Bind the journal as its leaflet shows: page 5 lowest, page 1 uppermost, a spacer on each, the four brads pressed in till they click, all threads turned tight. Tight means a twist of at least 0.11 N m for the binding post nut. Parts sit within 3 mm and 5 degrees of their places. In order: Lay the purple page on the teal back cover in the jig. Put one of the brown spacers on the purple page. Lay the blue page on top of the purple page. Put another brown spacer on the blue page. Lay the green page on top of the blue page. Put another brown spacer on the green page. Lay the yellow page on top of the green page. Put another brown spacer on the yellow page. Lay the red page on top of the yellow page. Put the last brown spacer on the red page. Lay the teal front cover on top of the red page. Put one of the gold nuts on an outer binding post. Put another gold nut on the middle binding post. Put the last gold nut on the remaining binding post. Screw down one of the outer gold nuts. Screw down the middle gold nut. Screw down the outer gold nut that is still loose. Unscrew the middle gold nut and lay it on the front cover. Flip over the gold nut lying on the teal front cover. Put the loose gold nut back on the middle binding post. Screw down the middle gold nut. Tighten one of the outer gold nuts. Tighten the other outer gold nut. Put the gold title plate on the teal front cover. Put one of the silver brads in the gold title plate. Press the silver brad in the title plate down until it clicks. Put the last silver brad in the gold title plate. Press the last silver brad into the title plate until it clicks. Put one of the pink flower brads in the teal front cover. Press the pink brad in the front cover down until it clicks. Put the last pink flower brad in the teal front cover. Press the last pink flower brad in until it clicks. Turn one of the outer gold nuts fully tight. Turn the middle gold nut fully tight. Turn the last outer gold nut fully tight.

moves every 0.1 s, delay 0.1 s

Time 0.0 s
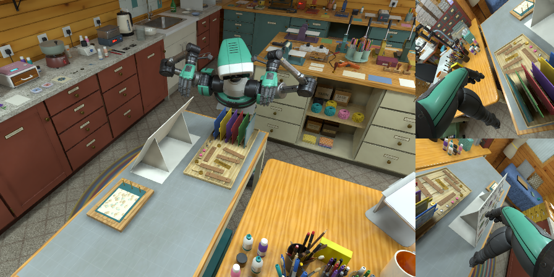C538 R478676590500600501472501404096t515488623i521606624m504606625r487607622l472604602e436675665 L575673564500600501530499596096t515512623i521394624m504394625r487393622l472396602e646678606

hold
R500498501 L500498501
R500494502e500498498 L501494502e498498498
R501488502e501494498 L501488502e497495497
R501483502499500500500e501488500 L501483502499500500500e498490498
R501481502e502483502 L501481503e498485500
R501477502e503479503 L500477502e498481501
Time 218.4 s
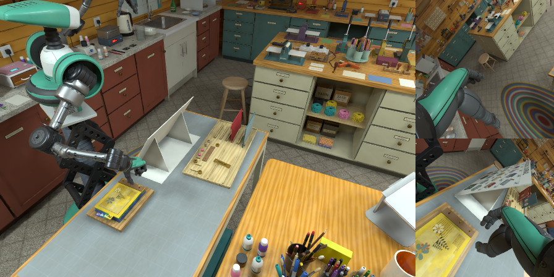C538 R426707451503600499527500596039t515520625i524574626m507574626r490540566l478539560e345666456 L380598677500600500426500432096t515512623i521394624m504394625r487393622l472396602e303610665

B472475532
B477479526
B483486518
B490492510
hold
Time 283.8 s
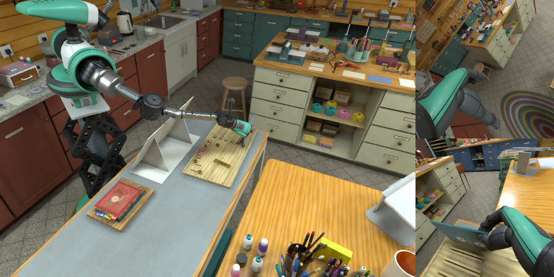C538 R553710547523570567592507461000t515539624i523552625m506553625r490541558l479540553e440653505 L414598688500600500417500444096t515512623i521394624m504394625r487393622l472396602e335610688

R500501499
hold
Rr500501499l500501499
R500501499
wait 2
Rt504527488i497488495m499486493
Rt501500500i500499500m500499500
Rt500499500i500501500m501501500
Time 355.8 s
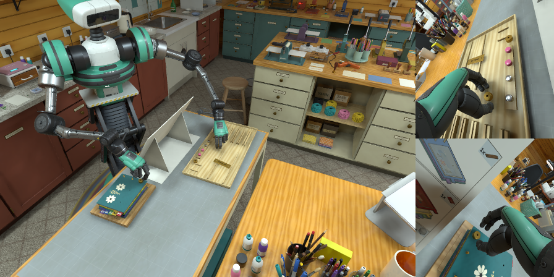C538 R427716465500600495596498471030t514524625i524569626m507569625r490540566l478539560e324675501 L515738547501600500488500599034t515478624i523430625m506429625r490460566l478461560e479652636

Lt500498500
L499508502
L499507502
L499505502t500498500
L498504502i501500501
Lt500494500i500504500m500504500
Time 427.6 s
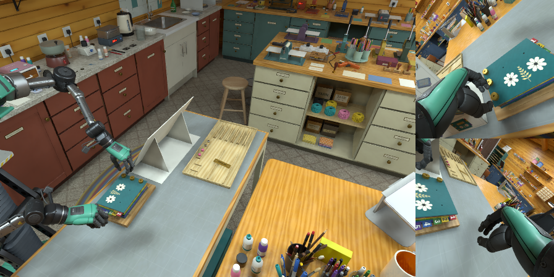C538 R405709400526596513589471536007t515534625i523556626m506556626r490541566l478539560e301683342 L404717472500600500406500533028t515475624i524432625m506431625r490459566l479461560e334641546

R510518554502491493500t500502500i500499500m500499500r500499500l501500500
R510517553503490493500i500502501m500502501r500500501
R509516549503490494500r500500501l500500501
R507511532502494496500
R504506514
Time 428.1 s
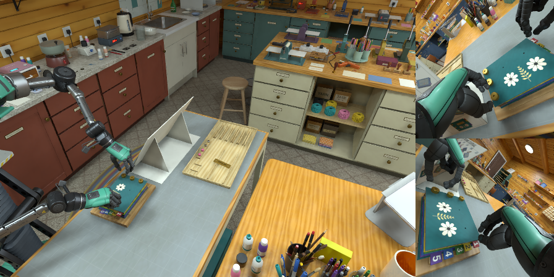C538 R409717427534591522578459548003t515538625i523555625m506556625r490540566l479539560e307687356 L404717472500600500406500533028t515475624i524432625m506431625r490459566l479461560e334641546

R502501502500500499500
L501501501
hold
R502506501
R504514502
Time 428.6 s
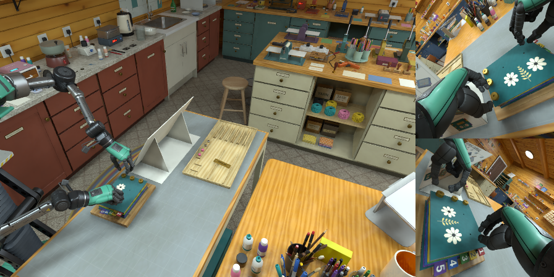C538 R409717430536591523576457550003t515538625i523556626m506556626r490540566l479539560e308687358 L404717472500600500406500533028t515475624i524432625m506431625r490459566l479461560e334641546

R504519502
R503517502
R502512501
hold
Rt500495501
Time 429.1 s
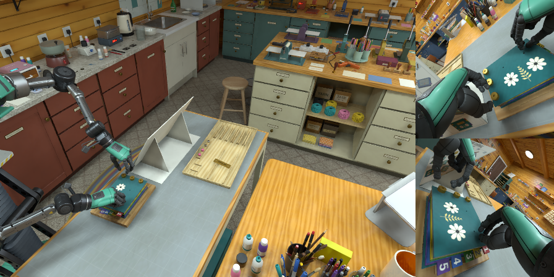C538 R410723431536590523576457549000t515542623i523556626m506556626r490540566l479539560e308688359 L404717472500600500406500533028t515475624i524432625m506431625r490459566l479461560e334640546

hold
Rt500492502
Rt500491503 L502503500
L500506497
Rt500490503 L498508494499496500500
R502508501t500489503 L498508495499479501500
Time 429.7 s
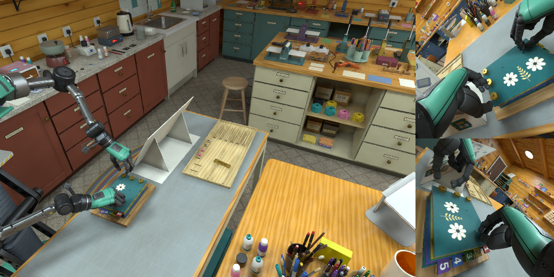C538 R410723431536590524576457549000t515542623i523556626m506556626r490540566l479539560e308688359 L404718472500600500406500533028t515475624i524432625m506431625r490459566l479461560e334641546

L501504498499459500500e515514484
Rt501488503 L502502500499448500500e522518475
Rt501487503 L503501500500445499500
L502502501500444500500
Rt501486503 L501502500500444500500
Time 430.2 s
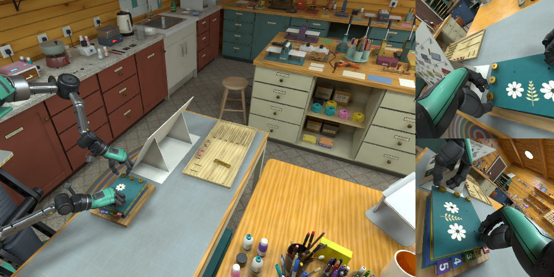C538 R410723431536590524575457549000t515541624i523556626m506556626r490540566l479539560e308688359 L403719471500600499405500470028t515475624i524432625m506431625r490459566l479461560e341648538

L500502501500444501500e523521456
Rt501486503 L500502500500448501500
Rt501485503 L501501500501465501500
L501502501501485501500
Rt500485503
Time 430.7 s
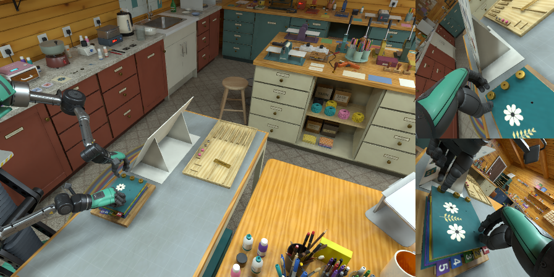C538 R410722431536590524575457549001t515540624i523556626m506556626r490540566l479539560e308688359 L402719470500600499460499408028t515475624i524432625m506431625r490459566l479461560e350658521

Rt500485503 L502502502
Rt500484503
hold
Rt500484503
Rt500484503 L503502500
hold
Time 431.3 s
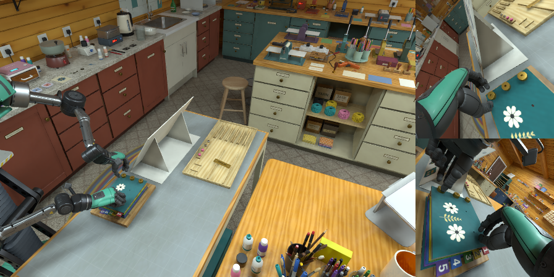C538 R410722431536590524575457549002t515539624i523556626m506556626r490540566l479539560e308688359 L402719471500600500462500407028t515475624i524432625m506431625r490459566l479461560e350658520

Rt500483503 L503502500
hold
hold
hold
L504506501
L506509500
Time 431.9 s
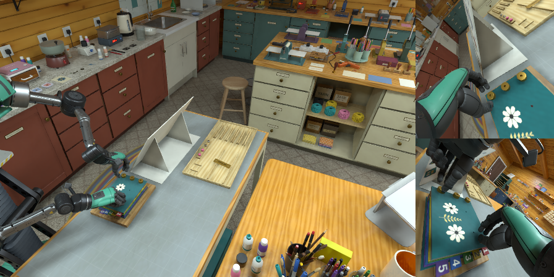C538 R410722431536590524575457549003t515538624i523556626m506556626r490540566l479539560e308688359 L403719470500600500462500407028t515475624i524432625m506431625r490459566l479461560e350658520

L505512500
L503511500
L502509501
hold
hold
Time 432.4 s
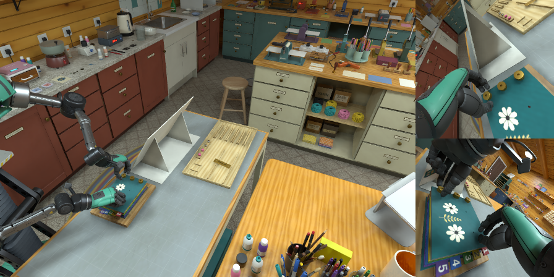C538 R410722431536590524575457549003t515538624i523556626m506556626r490540566l479539560e308688359 L404723470500600500462500407028t515475624i524432625m506431625r490459566l479461560e350659518

Lt500499500i500503500m500503500
Rt499484503 Lt500496500i500505500m500505500
Li500505500m500505500
Lt500496500i500506500m500505500
Rt499485503 Lt500497500i500506500m500505500
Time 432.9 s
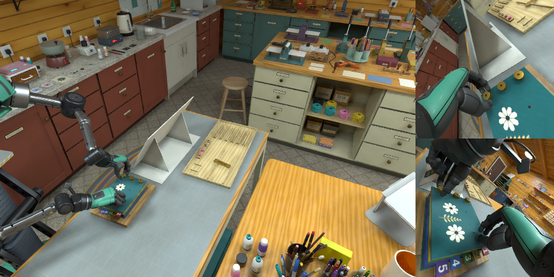C538 R410722431536590524575456549004t515538624i523556626m506556626r490540566l479539560e308688359 L404723470500600500462500407020t516471624i524437626m506436625r490459566l479461560e350659518

Lt499497501i500506500m500503500
Lt499497500i499502499m500500499
Lt500498499i499502499m500503499
Rt499486502 Lt501494498i499504499m500505498r500500498l500499498
Lt501494498i499505499m499506498r500500497l501500497
Ll501500497
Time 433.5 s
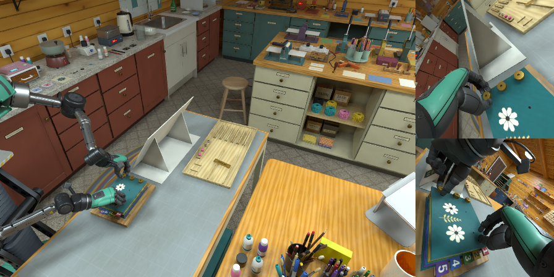C538 R410722431536590524575457549004t515538624i523556626m506556626r490540566l479539560e308688359 L404723470500600500462500407014t515469624i524441626m507438626r490459565l479461559e350659518

Lt500494498r500500497l501500497
Lt500493498i499505498m500505498r500500497
Rt499487503 Lt500492498m500506498l500500498
Lt501491498r500500497l500500498
Li499505498l500500498
Rt499487502 L501502500500501500500r500499497l500499498
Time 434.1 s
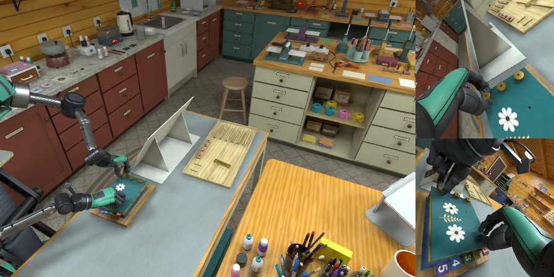C538 R410722431536590524575457549003t515538624i523556626m506556626r490540566l479539560e308688359 L404723470500600500462500407013t516468624i524442625m506439626r491460560l479461554e350659518

L501503501500503500500
Rt499487502 L502503501500515500500
L503503501500536501500t500491497i499506498r499499498l500499499e493486525
L503503502500552501500
Rt499487503 L503503502500559500500
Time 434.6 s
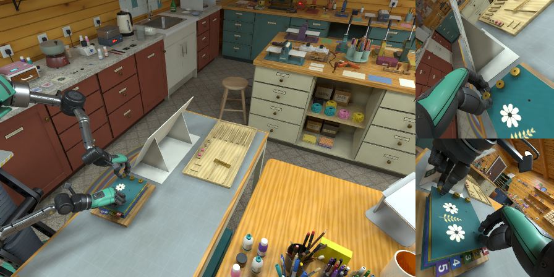C538 R410722431536590524575457549003t515538624i523556626m506556626r490540566l479539560e308688359 L404723470500600500443500418013t516468624i524442625m506439625r490459557l479460552e349657523

L503503502500560500500
L503502502500560500500e478475535
L503503502501559501500t499490497i499503499m500504498r500499499l500499499
L503503502501558501500
L503503502500553501500e494478512
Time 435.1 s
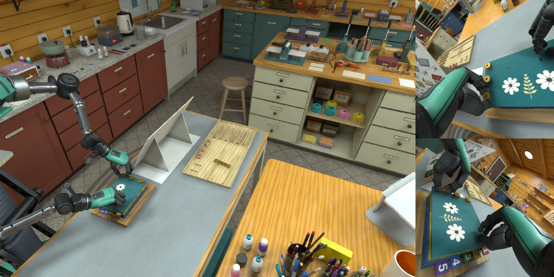C538 R410722431536590524575457549003t515539624i523556626m506556626r490540566l479539560e308688359 L403723470499600500400499506013t516469624i524443625m506440625r490458556l478459551e338646541

L504503502499543501500
L505503502499535501500
L505503502500531500500
L505503503500530500500
L505503503500530501500
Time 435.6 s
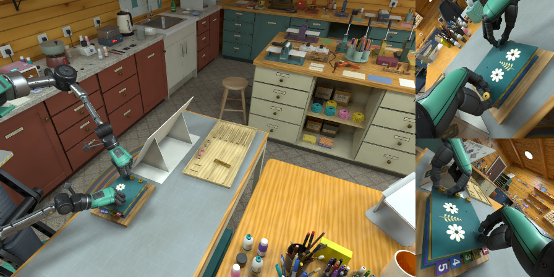C538 R410722431536590524575457549002t515539624i523556626m506556626r490540566l479539560e308688359 L403723470500600501429499571013t516469624i524443625m506440625r490457556l478458550e338638544

L505503502500531501500
L505504501500531501500t498490497i499504499m500504499e506513491
Rt498487503 L505504501500537502500e509518486
L504504501500546502500e518518477
L504503500499542501500e519512477
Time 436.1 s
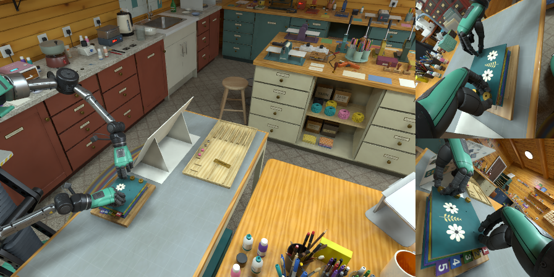C538 R410722431536590524575457549002t515539624i523556626m506556626r490540566l479539560e308687359 L403723470500600501476499597013t516469624i524442625m506440625r490457556l478458550e341642540

L504503500499525501500
Rt499486502
Lt497490497m500503499
hold
Lt498492498i500503499m500502499
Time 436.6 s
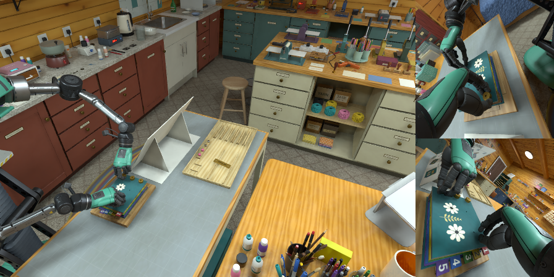C538 R410722431536590524575457549002t515539624i523556626m506556626r490540566l479539560e308688359 L403723471500600500515500599013t516469624i524442625m506440625r490457556l478458550e346645534

L506503500500498501500t500497500i500501500m500501500
L506502501500494500500t501501500i500499500m500499500
L506503501500476500500t500501500i500498500m500499500
L505503501500459500500t500502500i499498500m500498500
L504502502499455500500t500502500i499499500m500497500
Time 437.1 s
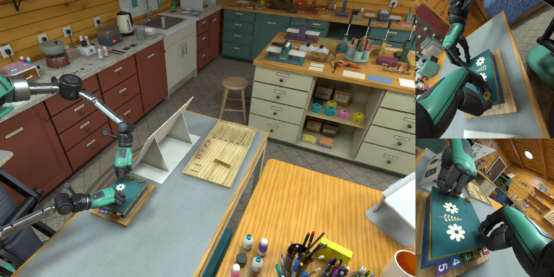C538 R410722431536590524575457549003t516539624i523556626m506556626r490540566l479539560e308688359 L404723470500600500503500600017t516471624i524439626m506439625r490457556l478458550e344645536

L503502502499462499500t500505500i499494500m500493500r500501502l500501501e488483516
Rt498487503 L504502501499466499500t500504500i500491499r500503503l501503503
L503502500499468500500t499501500i500492499r500502506l500501504
L502502500499468500500i500497500r500501504l501502504e491502507
L503502501500467500500r500500503l501501505e489513505
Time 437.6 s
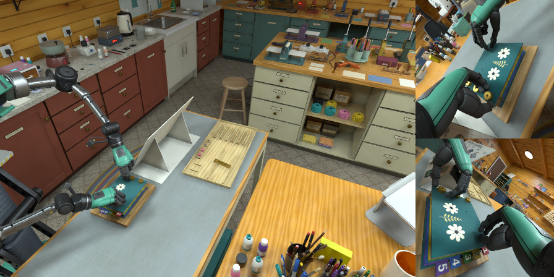C538 R410722431536590524575457549003t516538624i523556626m506556626r490540566l479539560e308687359 L404723470500600500440500580029t516475624i524431625m506432625r490460559l478460553e338639544

L505503503500465500500r500499504e489521502
L505504504500458500500i500501500l500499503e491527497
L505504503500449500500t500499500i500501500m500500501r500500503l500500502e498530490
L504503502500443500500t500496500i500505500m500503501
L504501501500441499500t500496500m500505500
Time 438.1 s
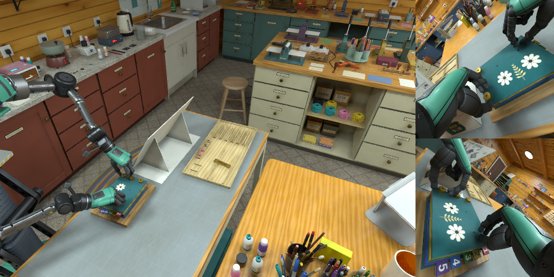C538 R410722431536590524575457549002t515539624i523556626m506556626r490540566l479539560e308688359 L403723471499600500404499527028t515474624i523431625m506432625r490459565l479461559e333648544

L502502501500440500500t500496500i500505500m500505500r500500501
L501503501500440500500t500501500i500505500m500505500e522530457
L500503501500441501500i500505500m500505500
L500503500501443501500i500505500m500505500
L500504500501461502500i500505500m500500499
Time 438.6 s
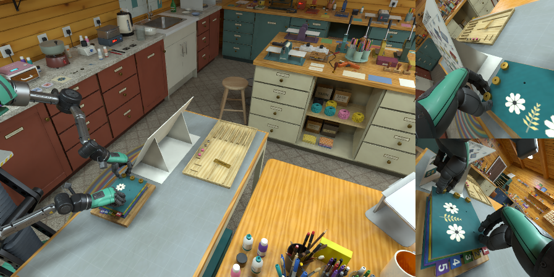C538 R410722431536590524575457549002t515539624i523556626m506556626r490540566l479539560e308688359 L404723471501600498419500441019t515472624i523438625m506439626r490460566l479461560e341662528

L500505500501486502500i500505500m500500499
L500505501501516502500t500497499i500502499m500505498e499494509
L501505501501540501500t501492498i499503498m500507498r500500498l500499499e492484529
L502504501501554501500t501488498i499505498m500508498r500500497l501500497e486477539
L502503500501558501500t501489498i499505498r500500497l501500497e483475540
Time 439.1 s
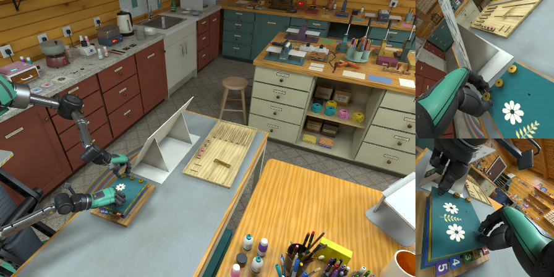C538 R410722431536590524575457549002t515539624i523556626m506556626r490540566l479539560e308688359 L404724471501600500432500427015t515471624i524442625m506441625r490460566l479461559e342663525

Rt498486503 L502503500501558501500r500500497l501500497
L503504501500558502500t500490497r500500497l501500497
L503504501500558502500r500500497
L502504502500557502500t499490497r500500497l500500498e493474517
L502504502500550501500e500477509
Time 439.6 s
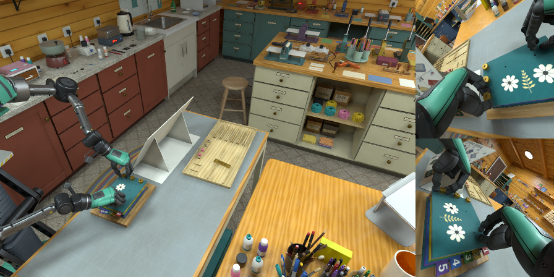C538 R410722431536590524575457549002t515539624i523556626m506556626r490540566l479539560e308688359 L404724470500600500401500517013t516471624i524443625m507442625r490460561l480461555e334651542

L503504503500542501500r500499497l500499498e504483503
L503504503500537501500e506490499
L504504503500535501500
L504504503500535501500t498490497r499499499l500499499
L504504503500536501500
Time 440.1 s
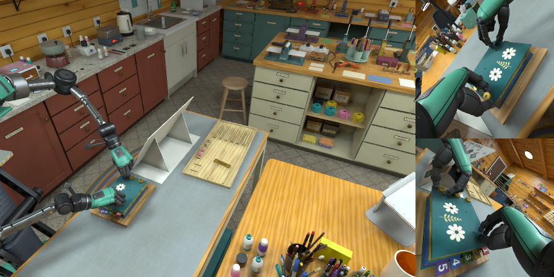C538 R410722431536590524575457549002t515539624i523556626m506556626r490540566l479539560e308688359 L404724470500600501438500578013t516471624i524443625m507442625r490459557l479460552e335643544

L504504503500539502500
L504505502500547502500r500499499l500499499
L503504502500547502500t498494499i499504499m499503499
L503503502499530501500t500499500i500501500m500501500r500500501l500500501
L504502502500504501500t500501500i500499500m500499500r500501501l500501501
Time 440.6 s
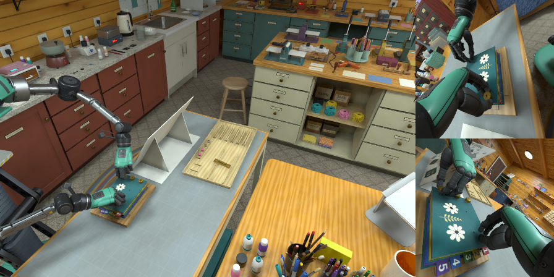C538 R410722431536590524575457549002t515539624i523556626m506556626r490540566l479539560e308688359 L404723470501600500504500600014t516470624i524442625m506442625r490458556l478458551e343648536

L504502502500474500500t500501500m501498500e489489517
L504502503500456500500t500502500i500499500m500498500
L503502502499454500500t500503500i500498500m500497500
L503502501499460500500t500506500i499493499m500492499r500500502l501500501
L503502501499464500500t499503500i499492499m500492499r500500504l500500503
